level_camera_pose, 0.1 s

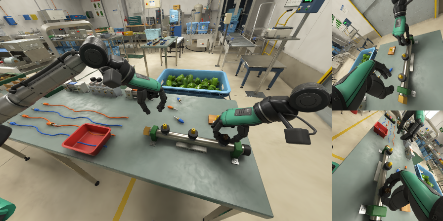R 190 341 232, 2 100 0, -86 2 51, 28, tips 15 26 124, 24 69 125, 5 68 124, -10 42 56, -22 42 51. L -58 250 298, 0 100 0, -91 0 -42, 26, tips 15 -27 125, 24 -67 125, 7 -68 125, -10 -40 66, -21 -39 60. Base. Head 15 29. Camera 423, -4 66 75, 100 6 0
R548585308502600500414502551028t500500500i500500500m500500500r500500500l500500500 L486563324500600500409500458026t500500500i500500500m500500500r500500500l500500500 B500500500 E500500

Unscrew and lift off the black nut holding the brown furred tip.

R547586308502600499400502508013t502532487i498483495m500488495l501499501 L486562324500600500409500458026r500500499 E500499
